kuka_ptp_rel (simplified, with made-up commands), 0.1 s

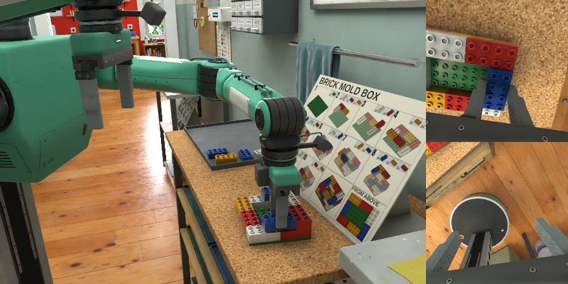R joints 127 58 -93 128 -57 100 -108, 382 -241 306, 0 0 -100, 0 -100 0, 110. L joints 85 -2 -89 64 85 -89 82, 642 -112 51, 0 0 -100, 29 -96 0, 30. Torso joints 545. Base. Camera 649 -786 451, -18 92 -33, 98 18 -5

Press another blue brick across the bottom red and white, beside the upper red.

R: PTP_REL {A1 -0.06, A2 -0.02, A3 -0.04, A4 -0.10, A5 -0.05, A6 0.01, A7 -0.09}
L: PTP_REL {A1 -0.45, A2 -0.05, A3 -0.17, A4 -0.23, A5 -0.30, A6 0.34, A7 -0.15}
L: GRIP(0.2)
